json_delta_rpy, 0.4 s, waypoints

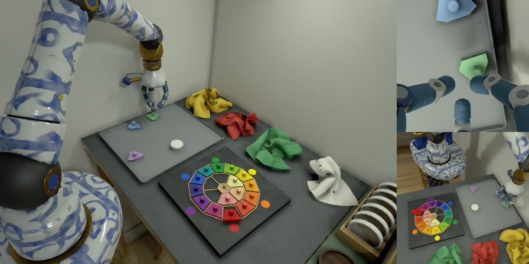R 566 152 72, 0 -1 -100, 87 50 0, 20, tips 0 -18 146, 15 9 147, -16 9 146. Base. Camera -47 -406 611, 67 40 -62, 55 -83 6

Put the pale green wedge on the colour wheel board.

{"arm": {"position": {"x": 6.3, "y": 21.6, "z": -15.5}, "rotation": {"roll": 0.3, "pitch": -0.2, "yaw": 5.2}, "index": {"index_x": -0.6, "index_y": -0.5, "index_z": 0.0}, "middle": {"middle_x": 0.5, "middle_y": -0.1, "middle_z": -0.1}}, "base": {"forward": 0.1, "left": 0.1, "turn_left": 0.0}}
